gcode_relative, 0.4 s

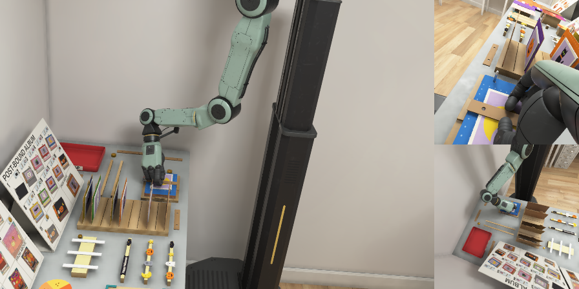R 337 -54 28, -28 4 -96, 15 99 0, 6, tips 22 38 129, 24 71 131, 8 55 76, -14 52 68. Base. Camera 326 1595 1071, -10 -88 -46, -99 5 12

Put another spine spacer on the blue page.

G91 G1 X0.0 Y0.0 Z0.0 A0.0 B0.0 C0.0 S8.2
M100 (thumb) 0.0 -5.0 2.0
M100 (index) -1.0 6.4 2.6
